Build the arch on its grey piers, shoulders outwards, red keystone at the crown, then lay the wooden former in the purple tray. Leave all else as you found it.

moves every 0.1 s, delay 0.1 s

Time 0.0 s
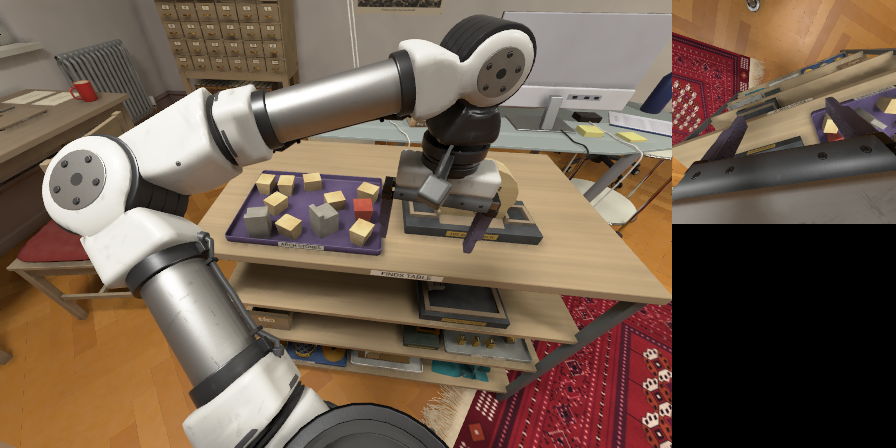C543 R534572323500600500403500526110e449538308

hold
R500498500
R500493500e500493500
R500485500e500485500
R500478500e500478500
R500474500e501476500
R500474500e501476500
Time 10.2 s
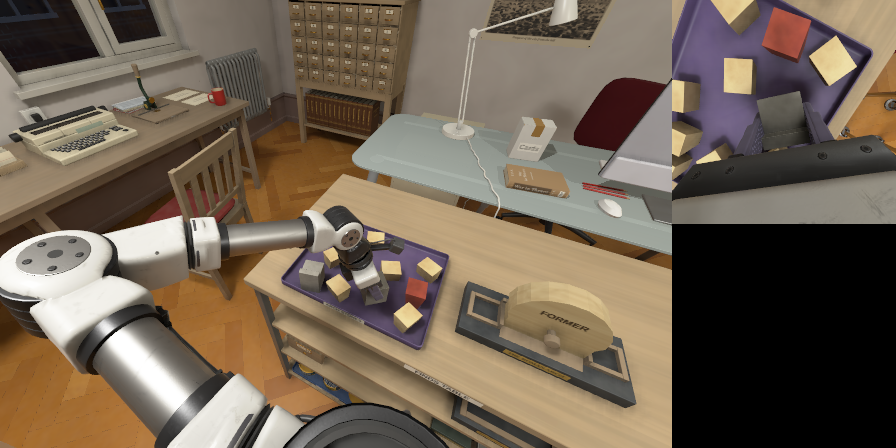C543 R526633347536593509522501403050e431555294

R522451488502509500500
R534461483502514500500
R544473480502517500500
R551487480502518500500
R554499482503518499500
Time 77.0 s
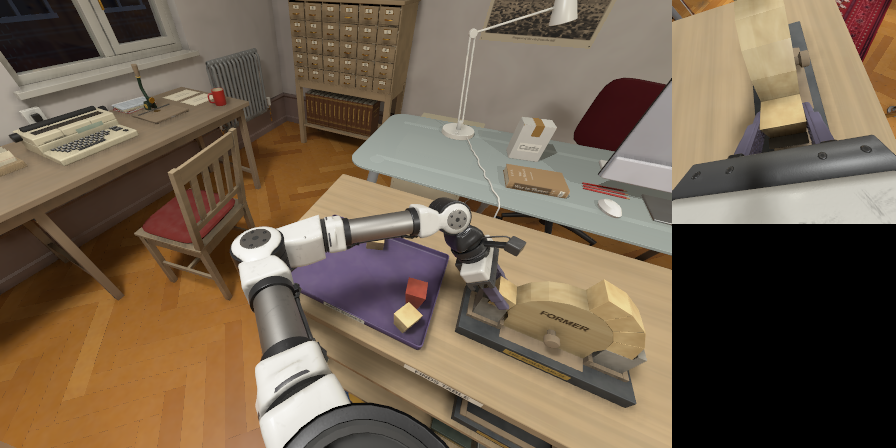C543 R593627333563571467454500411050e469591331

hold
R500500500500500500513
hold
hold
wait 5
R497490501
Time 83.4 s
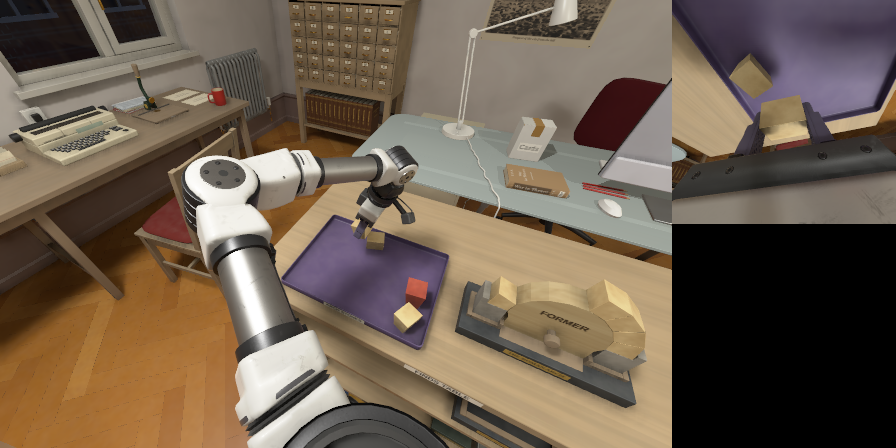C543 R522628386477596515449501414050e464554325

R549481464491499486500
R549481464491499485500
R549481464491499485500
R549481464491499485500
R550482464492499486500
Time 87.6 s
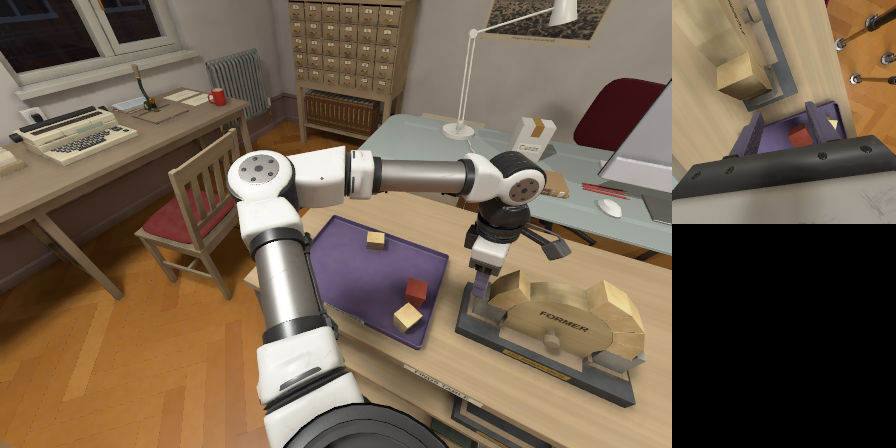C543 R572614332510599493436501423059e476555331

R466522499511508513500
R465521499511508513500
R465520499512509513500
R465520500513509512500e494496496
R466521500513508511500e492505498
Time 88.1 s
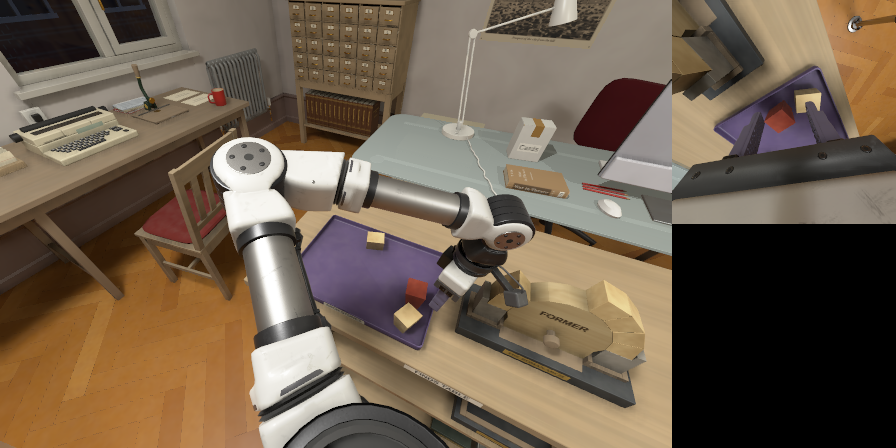C543 R554625331488598514425501434059e473549329

R467521501512507510500e492505498
R473519501508505507500e493502497
R481515500504503504500e493502498
R491510500
R497504500
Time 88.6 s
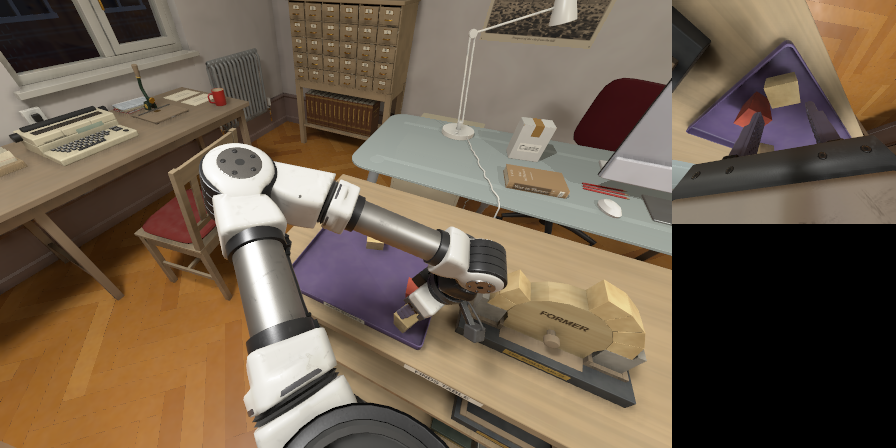C543 R543634332480594528420501440059e470551328

hold
hold
R500513500501500500500
R500526501
R500533500
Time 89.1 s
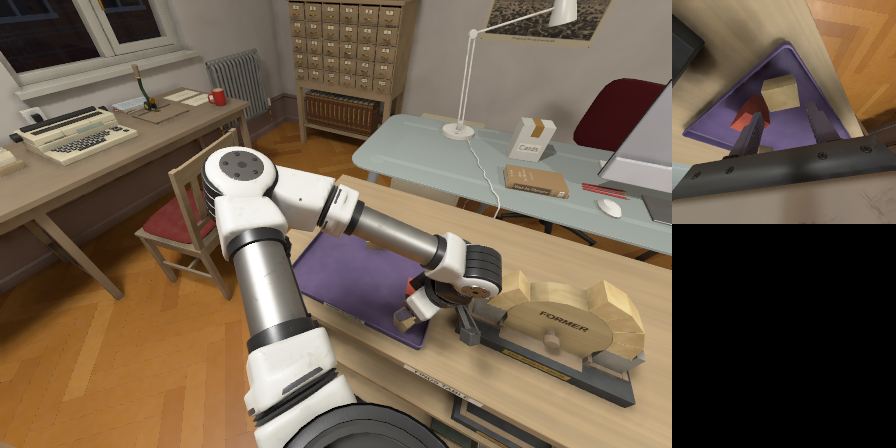C543 R543639332480594528420501440059e471554329

R500530500
R500522500
R501514500
R500506500
hold
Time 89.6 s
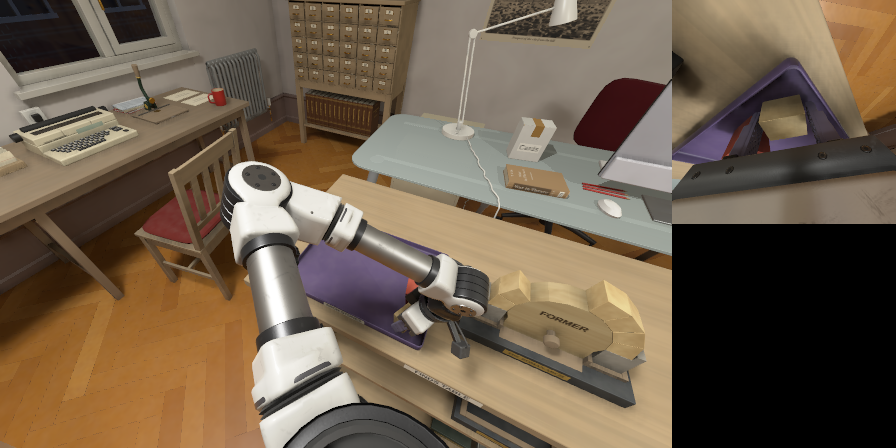C543 R543649332480594528420501440059e473560331

hold
R500500500500500500479
hold
hold
hold
hold
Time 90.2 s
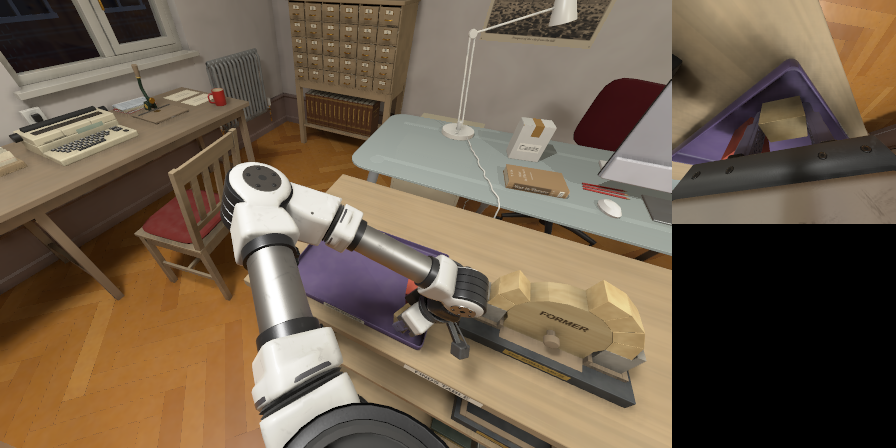C543 R543649332480594528420501440050e473560331

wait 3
R500490500
R501478500
R503463500499499499500
R508453499497498498500
R521451499493495495500e498485495
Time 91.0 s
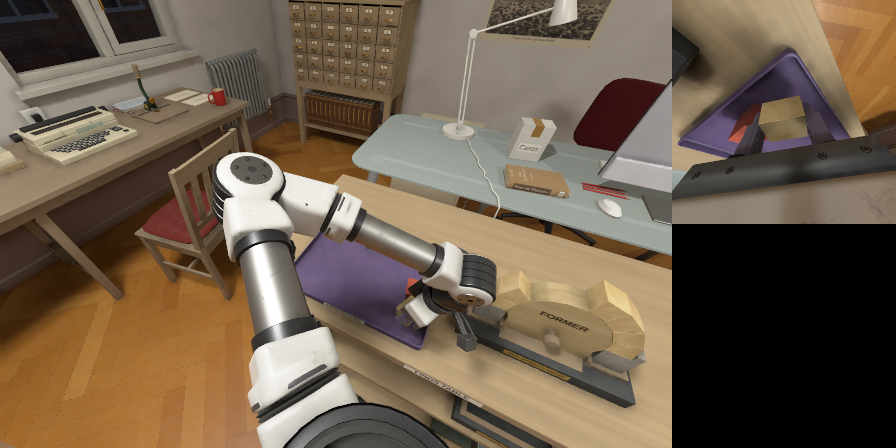C543 R544636332481595526421501439050e471552328

R533455498490492492500
R541458498488490489500
R543459498488490489500
R542458498488490488500
R542457499489490488500
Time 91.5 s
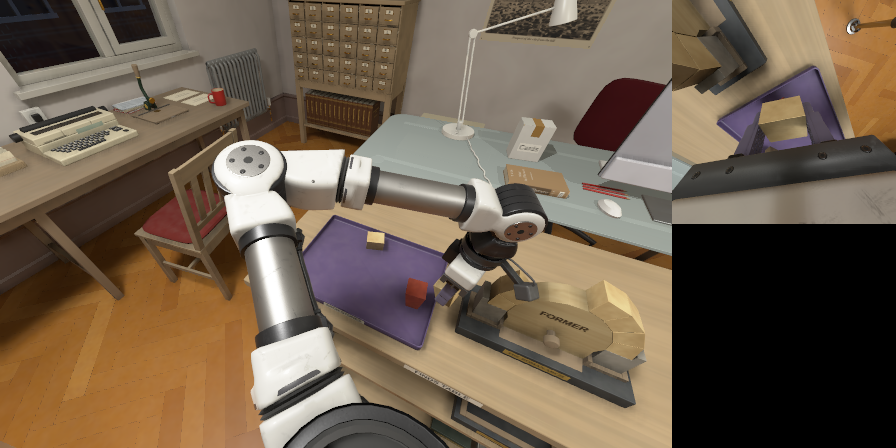C543 R563614330495600505432500427050e476551330

R543458500489489487500
R545461501490489486500
R550474503490489486500
R554490503491490486500
R550511501492491487500
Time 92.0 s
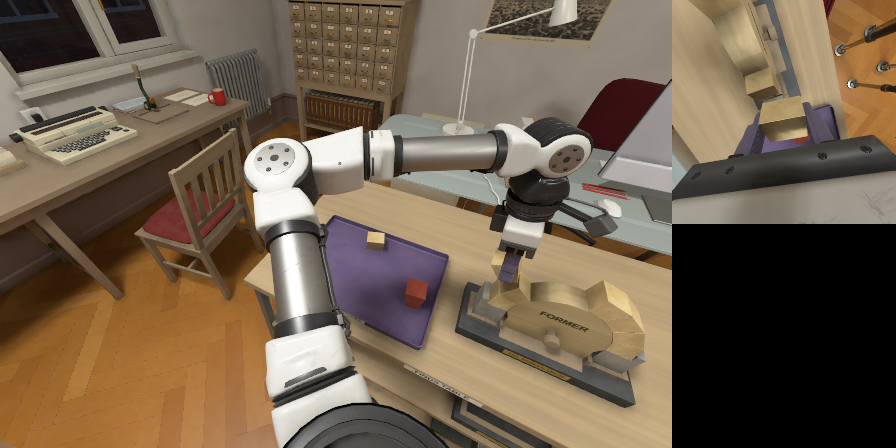C543 R587598331519597488447500415050e487553334

R540525499494492489500
R525526498497495493500
R513520497
R504510498500500499500
R501504499
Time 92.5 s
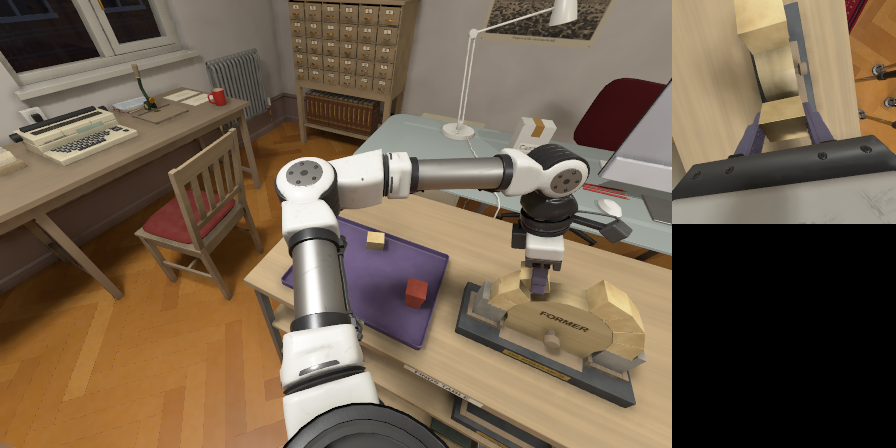C543 R599608330530594484453500412050e492561337

hold
hold
R501503499
R503507498
R503509497
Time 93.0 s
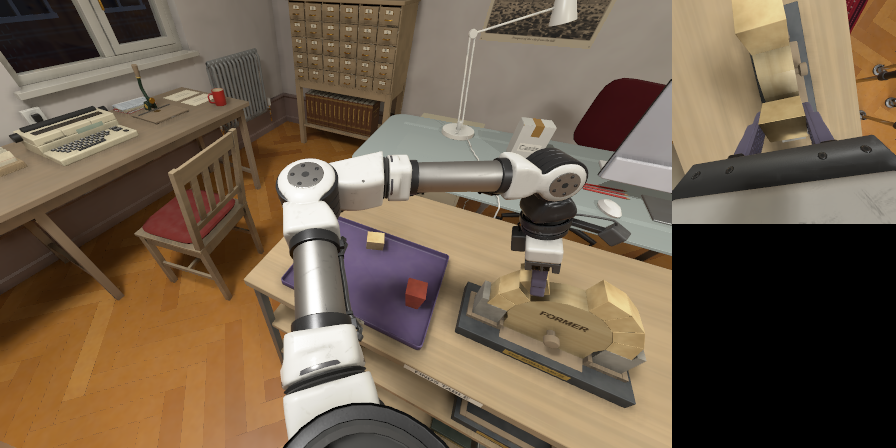C543 R600609330530594484453500412050e492562337

R502508498
R501506499
R501505500500499500513
hold
hold
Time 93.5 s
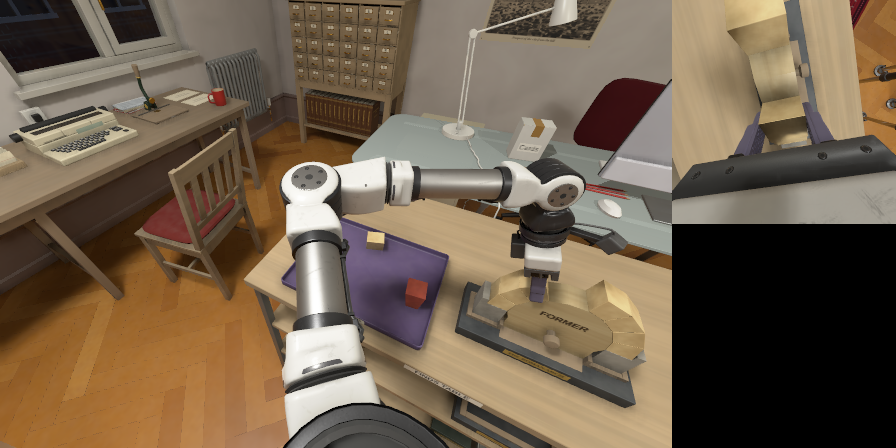C543 R601612329530594484454500411052e493563338

hold
hold
hold
R498489501
R495479503500501500500
R485472512501504501500
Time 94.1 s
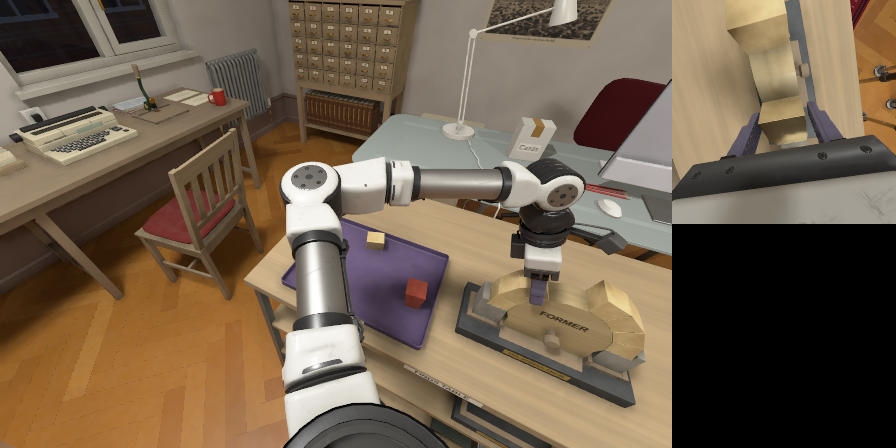C543 R600610330530594484454500411063e492561337

R474474520501508502500
R465481528502513503500
R462490530503517504503
R461498531503519505500
R461501532504519505500
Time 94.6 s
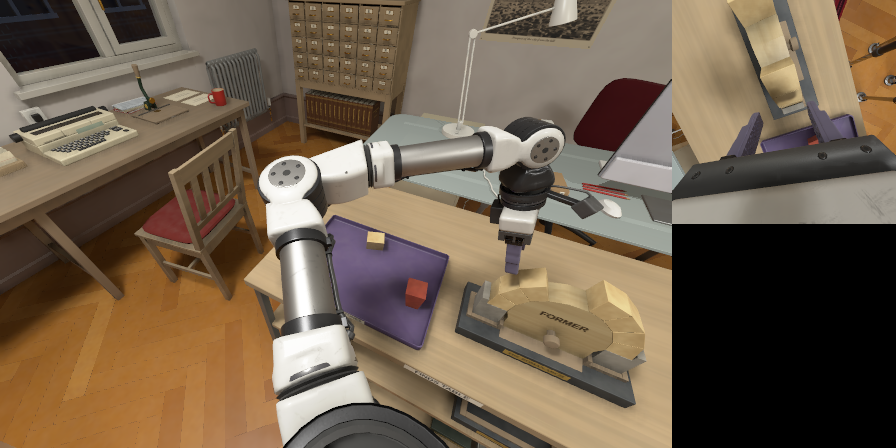C543 R585600341523596482437501422063e484560335

R462504532504518504500
R462507533504518504500
R463510533504519504500
R464512533505519503500
R465515532505519503500
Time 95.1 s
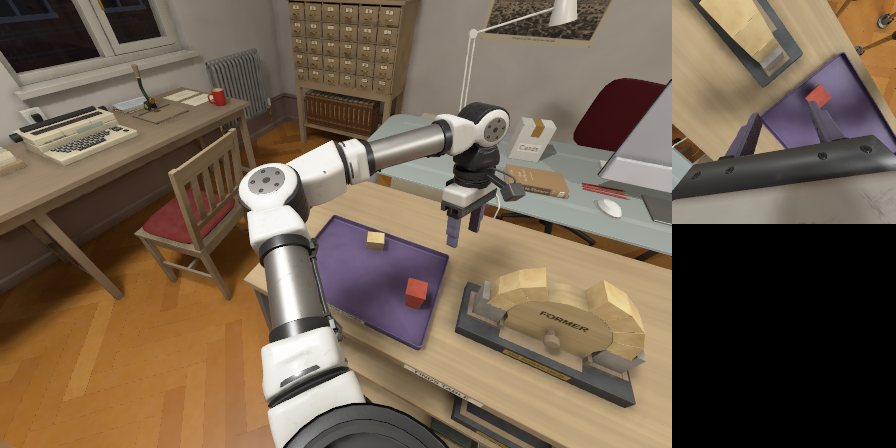C543 R566603358510598483415500447066e477563334

R465518532505519503500
R467521532505519502500
R468523531505518502500
R470526530505518501500
R471528529506519501500
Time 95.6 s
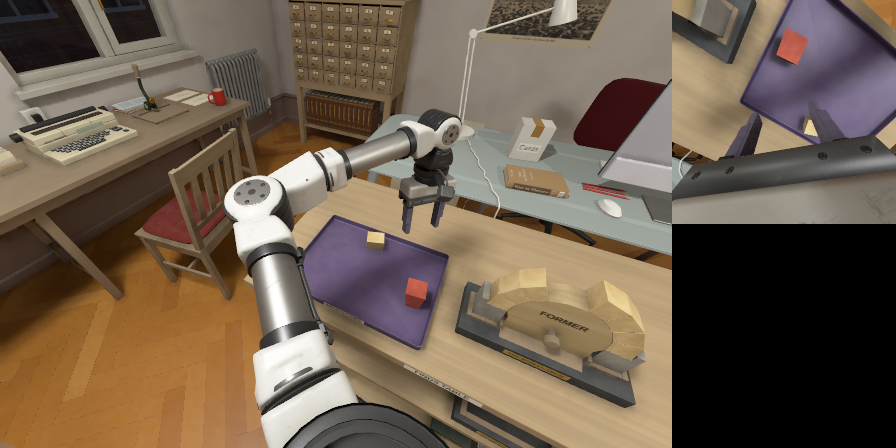C543 R549614373502599490403500477066e471568332

R472531529506519501500
R474531528506518501500
R475533527505517500500
R477533525504515500500
R481530520503510500500
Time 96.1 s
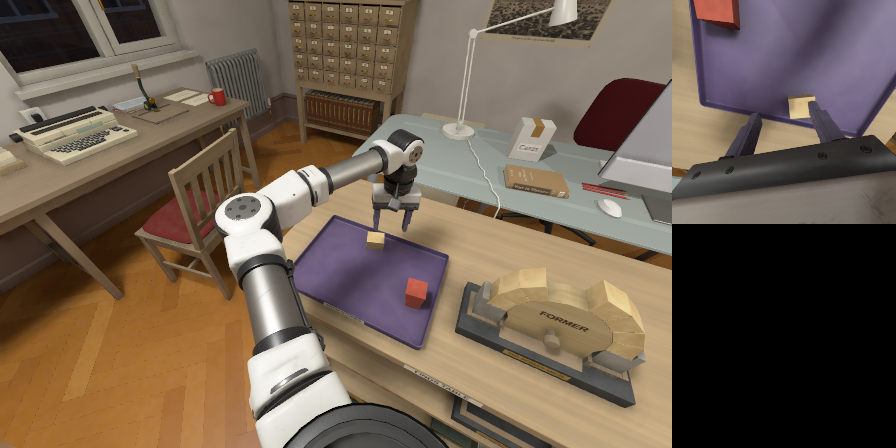C543 R536629388500600498400500508066e467575330

R488522514502505500500
R494512506
hold
R500500500
hold
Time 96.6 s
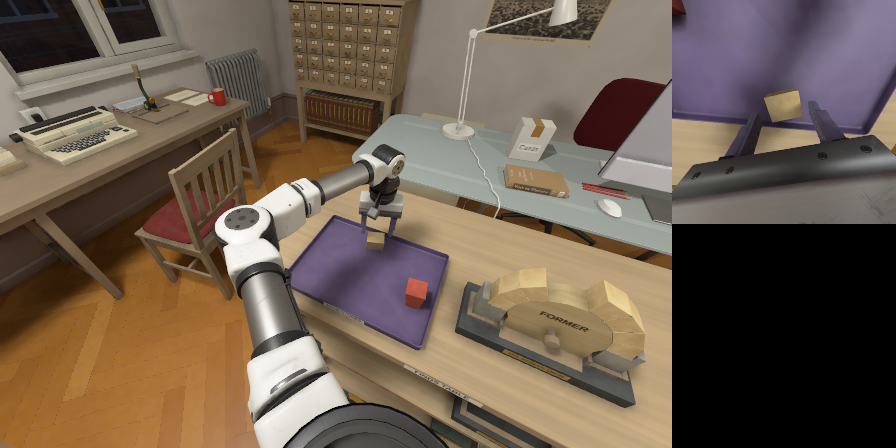C543 R531637393500600500401500515066e466578330

hold
R500510500
R500521499
R500528499500499499500
R500525500
R499519500500500500500
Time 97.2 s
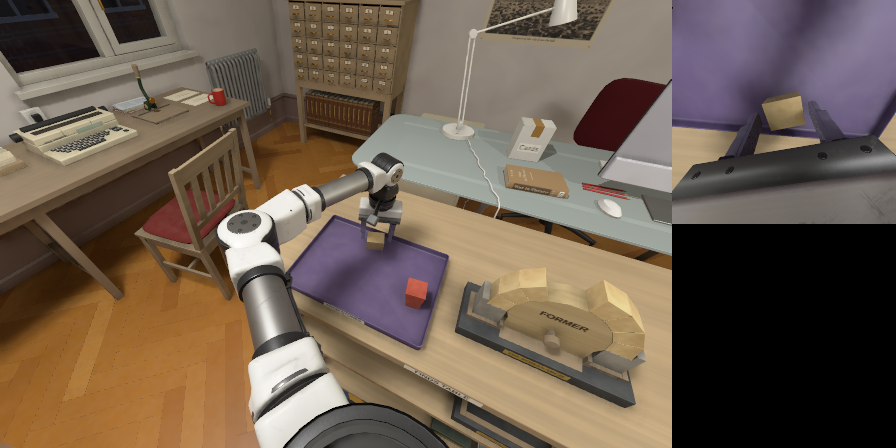C543 R531644392500600500401500514066e466582330

R500512500
hold
hold
hold
R500500500500500500472
hold
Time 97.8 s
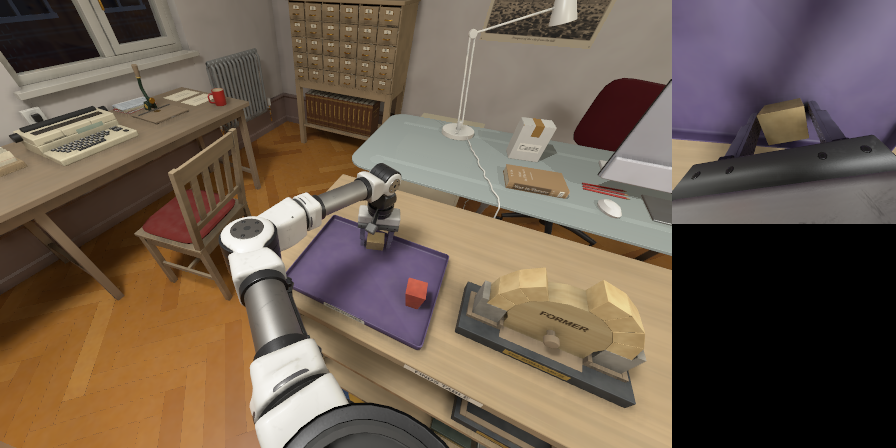C543 R531650392500600500401500514066e466584330

hold
hold
hold
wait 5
R501488500
R504476497500499500500
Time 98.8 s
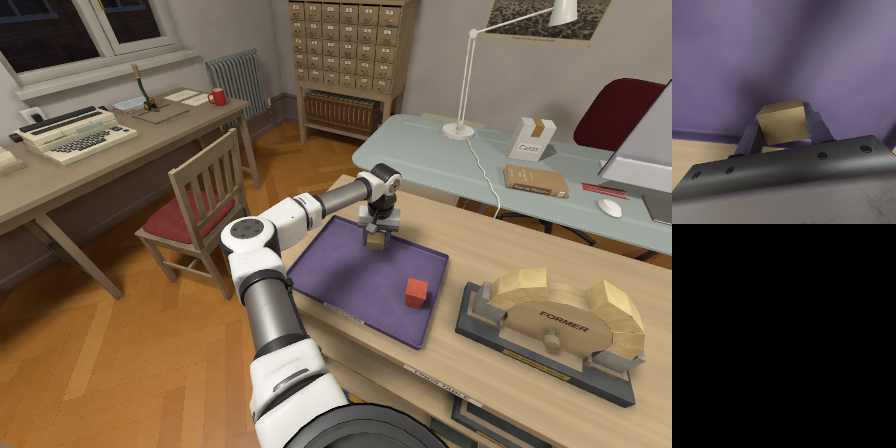C543 R531649392500600500401500514050e466584330

R514466488499496500500
R526464478497492500500
R536467471496487500500
R541472467495482500500
R542475465494480500500
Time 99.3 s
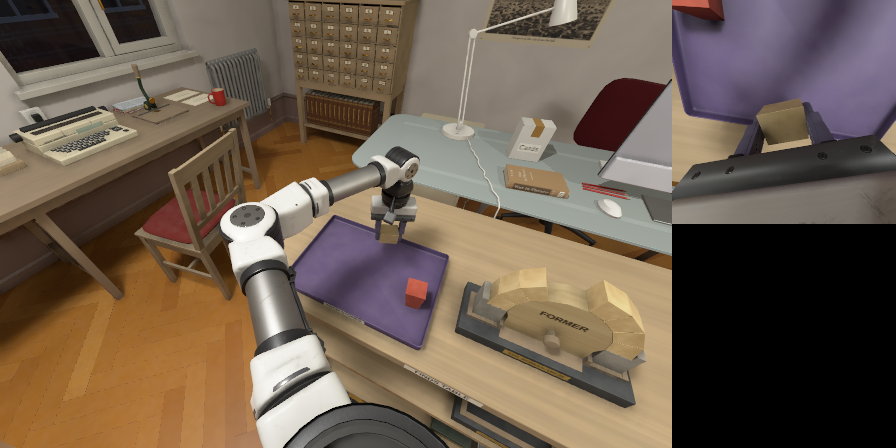C543 R540635385500600498400500504050e469577331

R541473465494480499500e518493507
R540471465494481499500
R539469465494481498500
R538468466494480498500
R537467466494480497500
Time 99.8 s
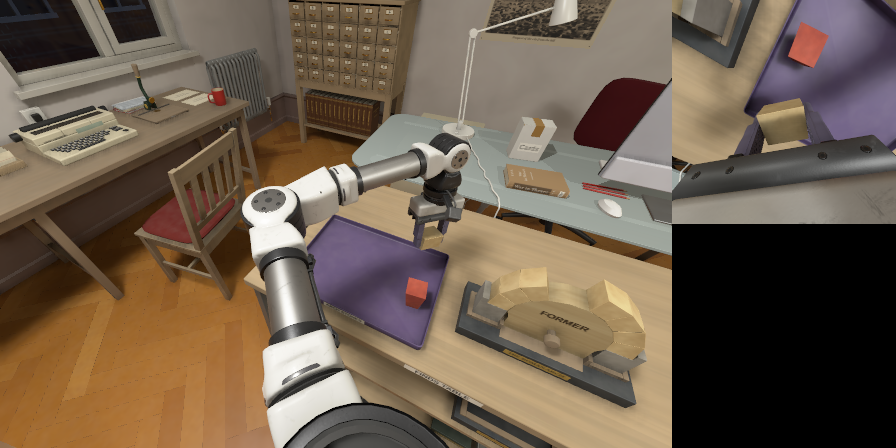C543 R563619366505599488406500467050e480570335

R538467466494480497500
R538467466495480497500
R538469465495480497500
R538470464496480496500
R538472464496480496500
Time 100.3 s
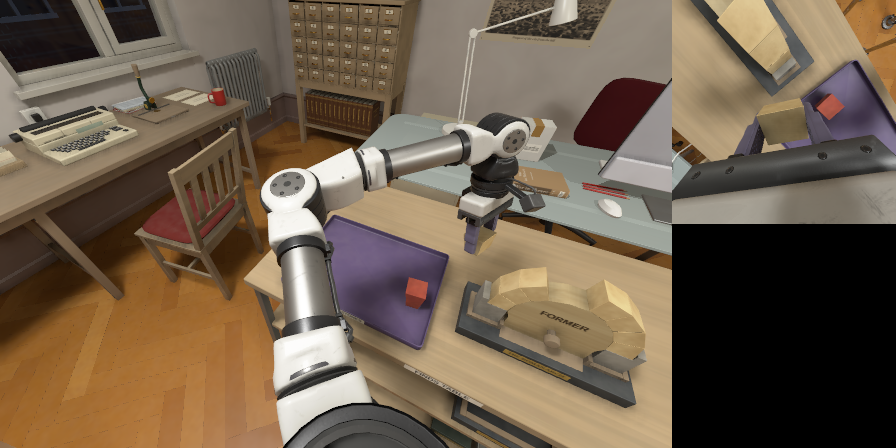C543 R582603348515597482423500436050e488563337

R539476463496481496500
R540483462496481495500
R540493463496481495500
R532510472497485496500
R522525482498490497500
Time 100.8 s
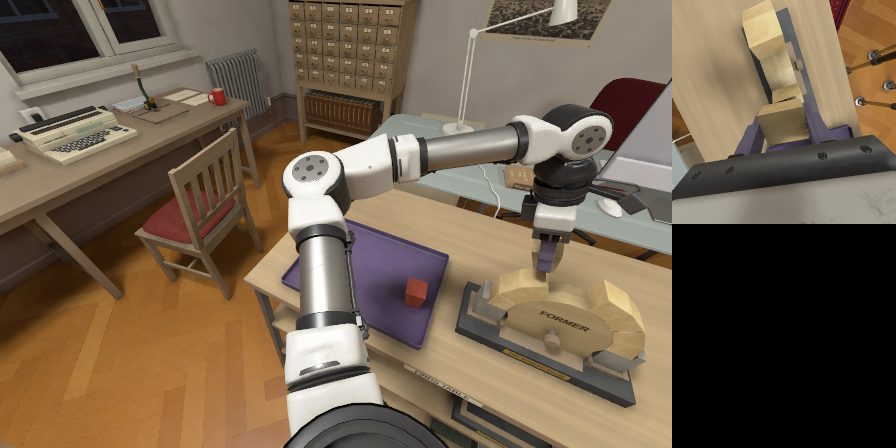C543 R602594330528595483448500415050e498558337

R511526492
R505517497
R502507500
hold
hold
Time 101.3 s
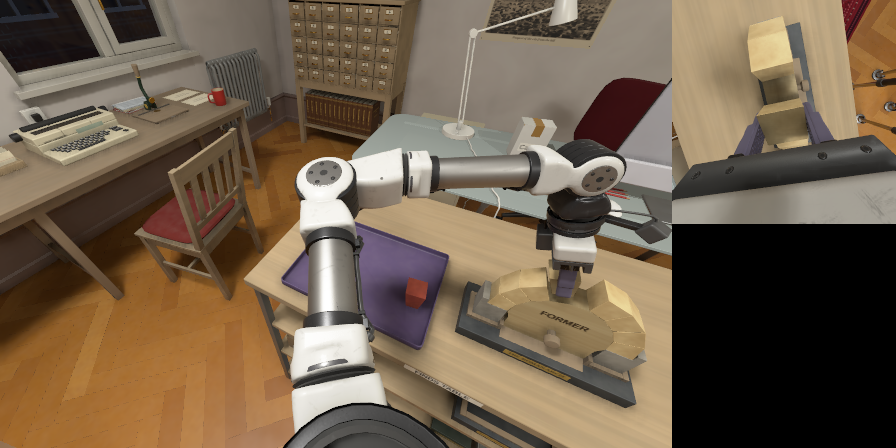C543 R606603326531594484453500412050e499562338

hold
R500503499500500501500
R502507499
R502510499501500501500
R502509499
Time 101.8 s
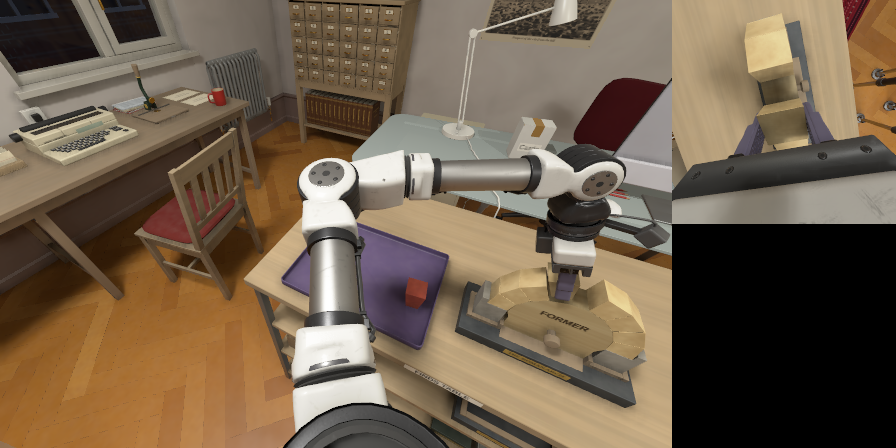C543 R607606326530594484453500412050e500562338

R501506499
R501504499500500500513
hold
R500501500
hold
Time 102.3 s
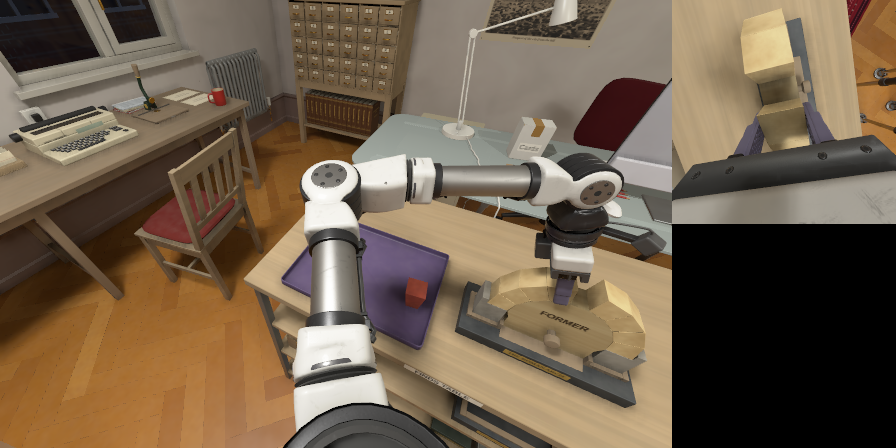C543 R607608326530594485453500412063e501563338

hold
hold
R498489501
R494478503
R482472509500499501500
R469477516501499502500
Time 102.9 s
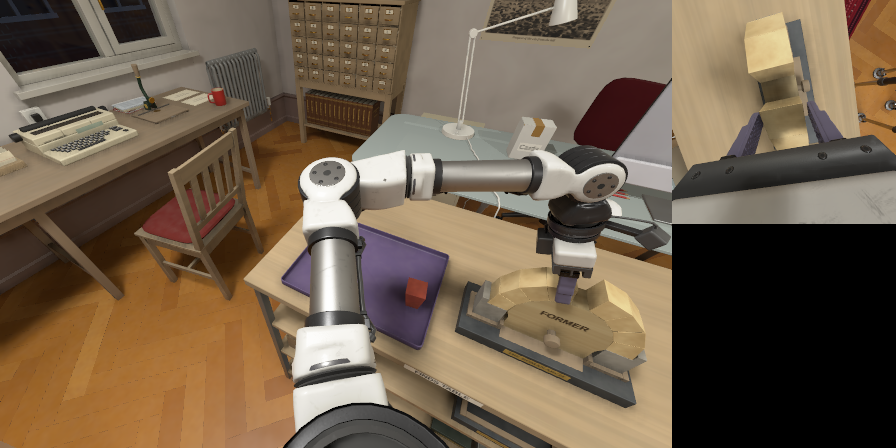C543 R606603326530594485453501412063e498560338

R457492521502498505500
R452509523503497507503
R453525521504496508500
R456533518504496508500
R458538515504496509500
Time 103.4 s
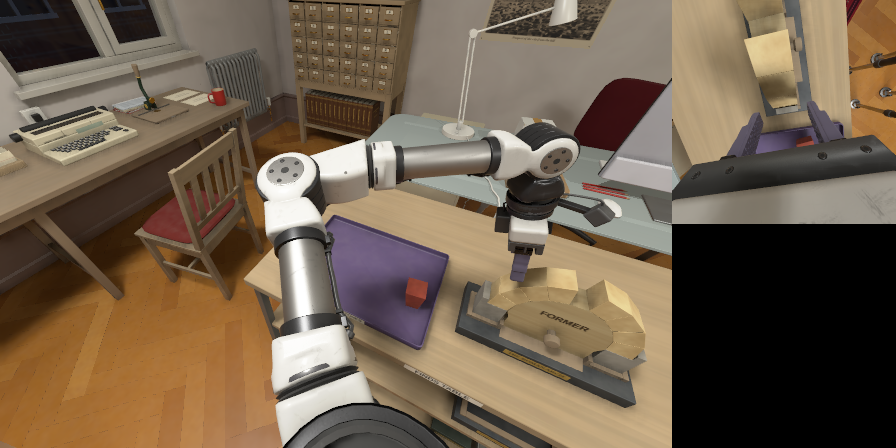C543 R584605337521597491458501409063e481559334

R459539514503496509500
R459539513503497509500
R458538513503497509500
R457536512504496508500
R458532510503496507500
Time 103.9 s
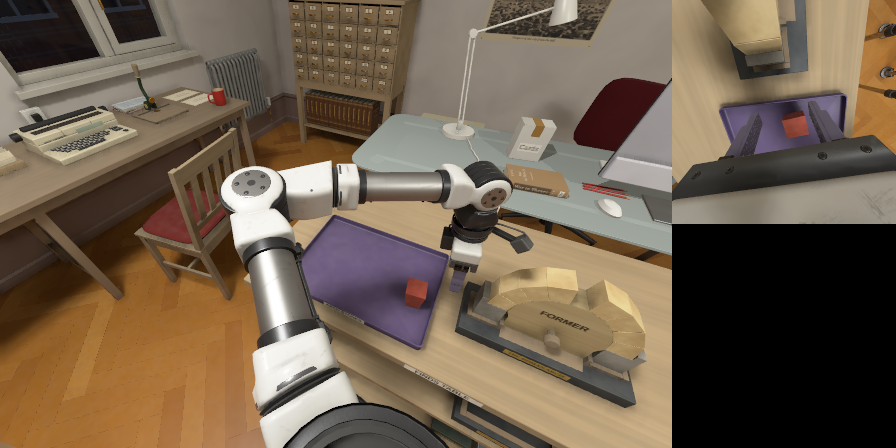C543 R563624344506600497463500407066e469563330

R467526507502498505500
R478519505501499503500
R489511503
hold
hold
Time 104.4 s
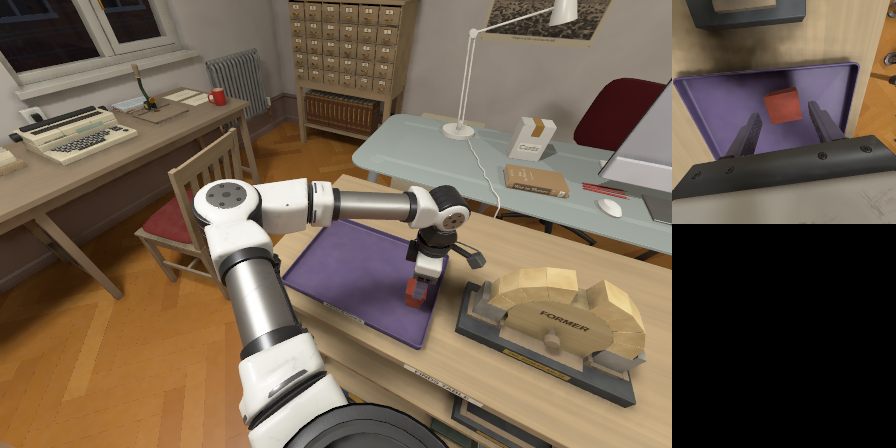C543 R551634347501600500467501406066e463565328

hold
hold
R501509500
R501519501500501501500
R501525500
R501523500
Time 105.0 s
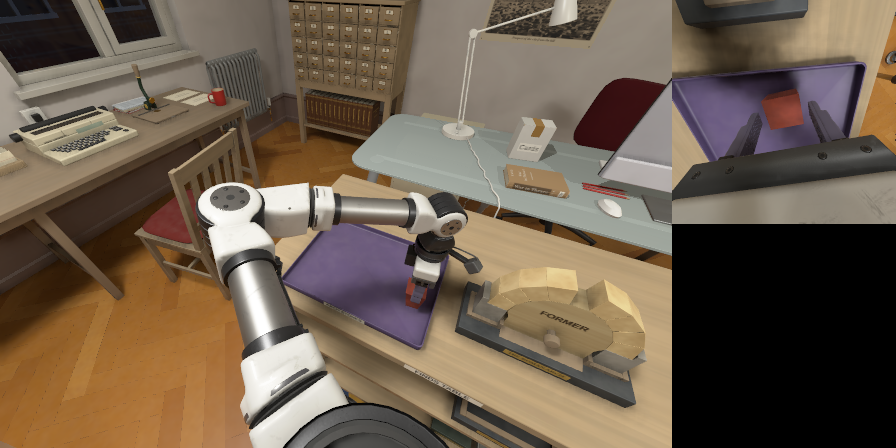C543 R551639347500600500466500406066e464566328

R500516500
R500510501
R500505500
hold
hold
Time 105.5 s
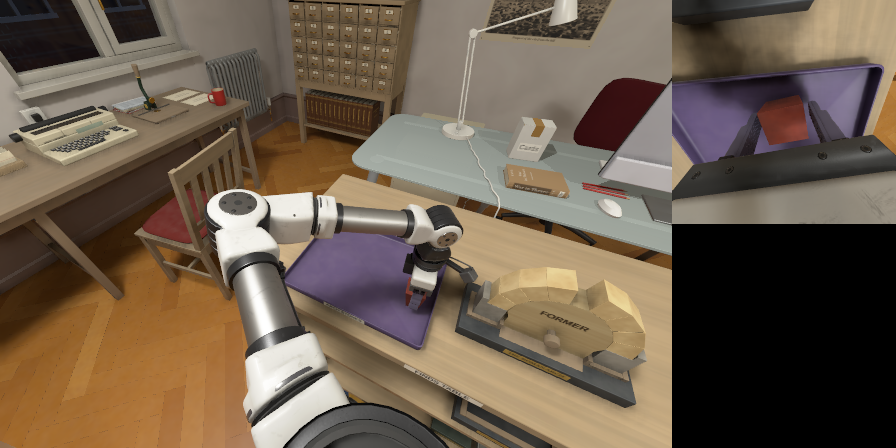C543 R551646347500600500466500406066e465570329

R500499500500500500472
hold
hold
hold
hold
hold
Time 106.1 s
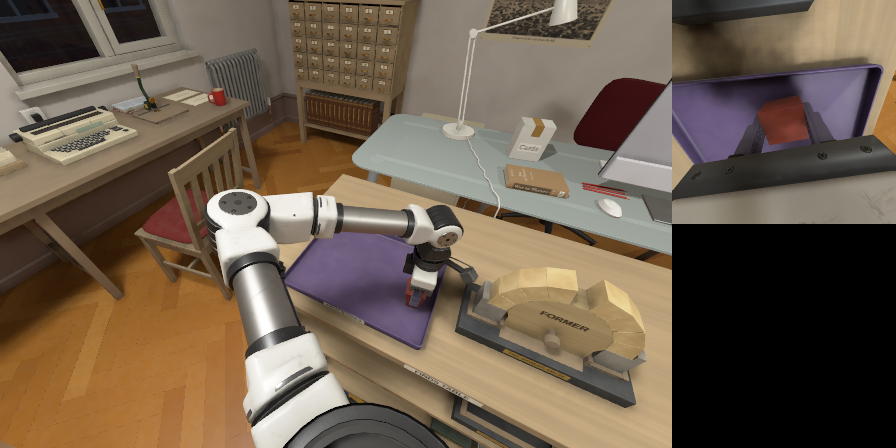C543 R551645347500600500466500406050e465570329

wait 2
R500490500
R502478499e500491499
R509464497e505486501
R518456494
R528455492500501500500
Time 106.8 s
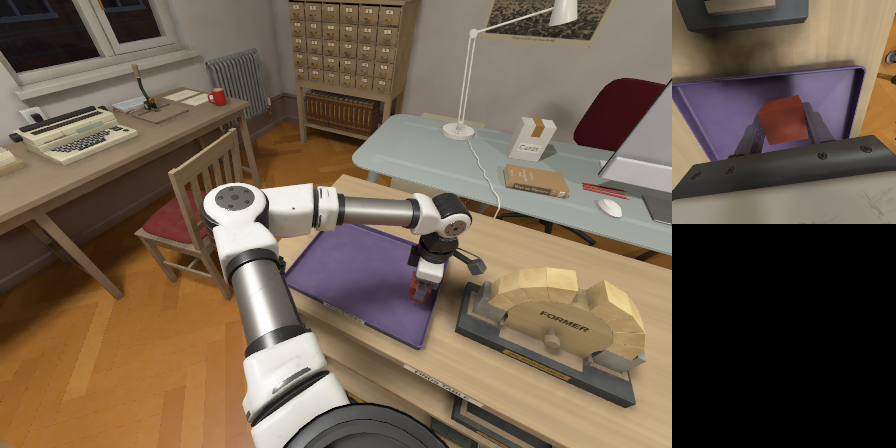C543 R553636346500600500466500406050e465567329

R534457490500502500500
R536459488500502500500
R537460487500502500500
R537460487500503500500
R536460487500503500500
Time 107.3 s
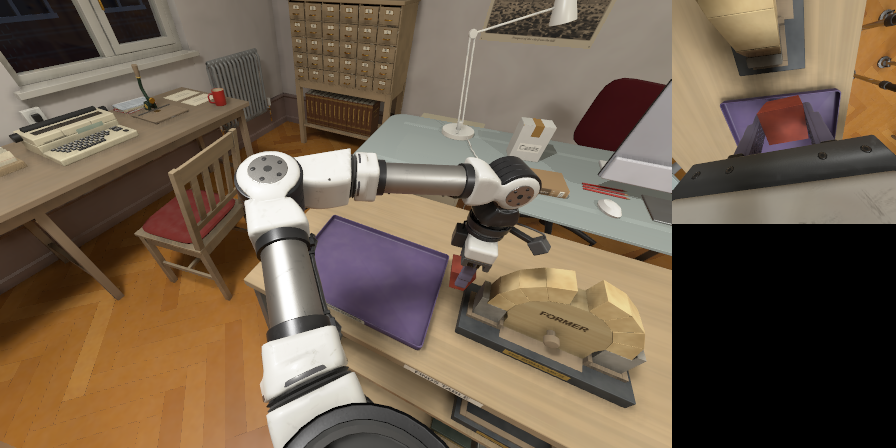C543 R572612339499600500462500407050e483554333

R536459487500503499500
R536460487500503500500
R538462486500503500500
R540465484501503500500
R543471482501503500500
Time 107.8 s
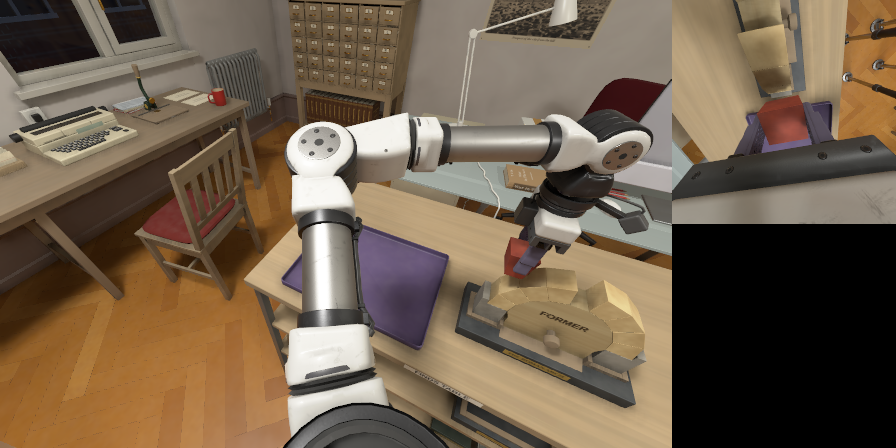C543 R591593332500600500457500410050e502545333

R545478480500503499500
R546491479500503499500
R544502480
R533510485500501500500
R519512491
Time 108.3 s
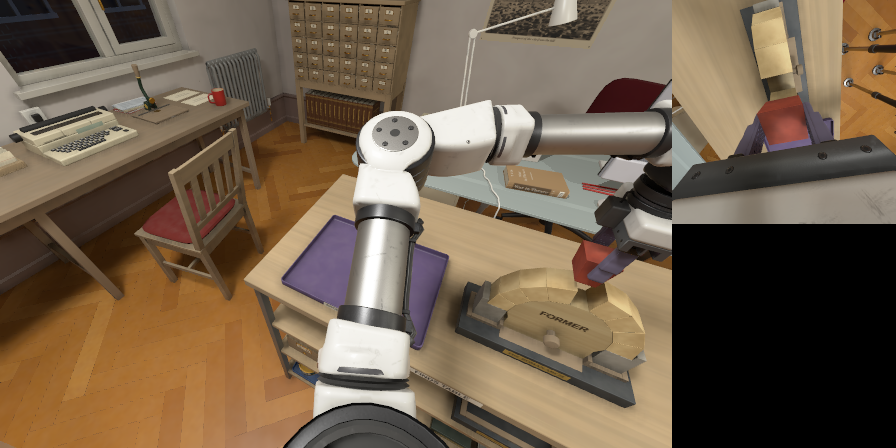C543 R611589323500600500454500411050e520542331

R507509497
hold
hold
hold
R500505499
R500511499501500500500
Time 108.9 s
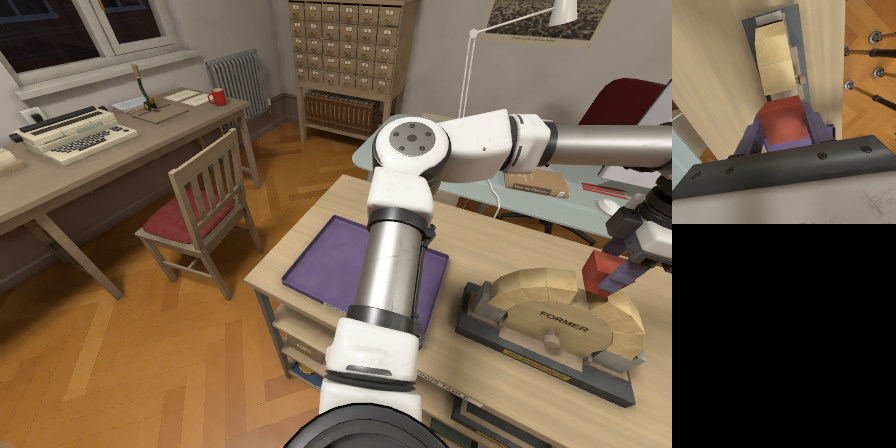C543 R614592322500600500454500411050e525544331

R500516499
R500516500
R500515500
R500513500
R500511500
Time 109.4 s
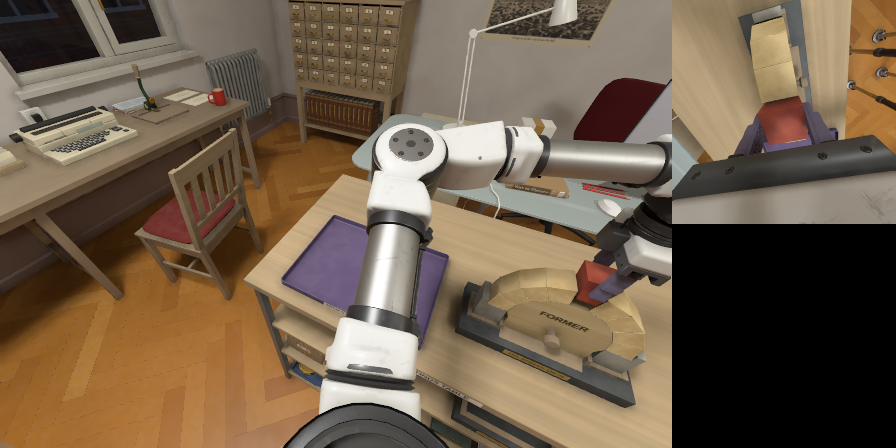C543 R615600321500600501454501411050e525547332

R500508500
R500505500
R500503500500501500513
R500502500
R500501500500500500500
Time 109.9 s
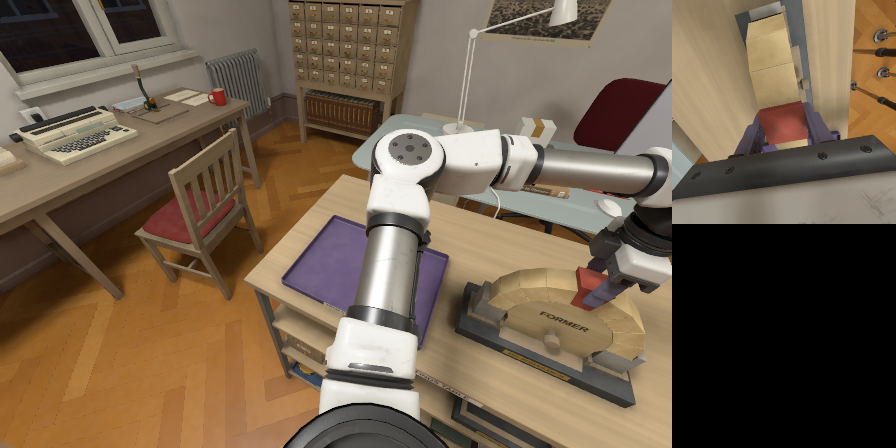C543 R615603322500600501453501412050e525548333

hold
hold
hold
hold
hold
R500487500
